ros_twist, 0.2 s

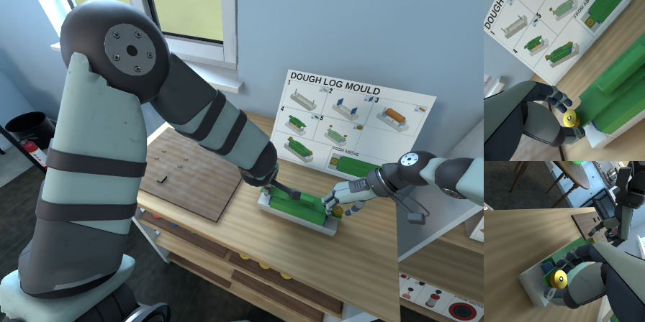R 490 -79 902, 1 0 -100, -27 96 0, 33, tips 12 16 104, 20 62 105, 6 62 105, -8 34 55. L 491 115 905, 1 0 -100, -100 -9 -1, 34, tips 13 -16 105, 20 -62 105, 6 -62 106, -9 -34 55. Base. Head 24 47. Camera 128 31 1400, 62 28 -73, 41 -91 0

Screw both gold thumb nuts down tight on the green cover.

right_twist: {linear: {x: -0.001, y: 0.003, z: 0.002}, angular: {x: 0.00, y: 0.04, z: 0.71}}
right_gripper: {position: 0.033}
right_thumb: {thumb_x: 0.000, thumb_y: 0.000, thumb_z: 0.000}
right_index: {index_x: 0.000, index_y: 0.000, index_z: 0.000}
right_middle: {middle_x: 0.000, middle_y: 0.000, middle_z: 0.000}
right_ring: {ring_x: 0.000, ring_y: 0.000, ring_z: 0.000}
left_twist: {linear: {x: 0.000, y: 0.002, z: 0.001}, angular: {x: -0.01, y: 0.00, z: 0.05}}
left_gripper: {position: 0.034}
left_thumb: {thumb_x: 0.000, thumb_y: 0.000, thumb_z: 0.000}
left_index: {index_x: 0.000, index_y: 0.000, index_z: 0.000}
left_middle: {middle_x: 0.000, middle_y: 0.000, middle_z: 0.000}
left_ring: {ring_x: 0.000, ring_y: 0.000, ring_z: 0.000}
cmd_vel: {linear: {x: 0.000, y: 0.000}, angular: {z: 0.00}}
head: {pan: 0.00, tilt: 0.00}
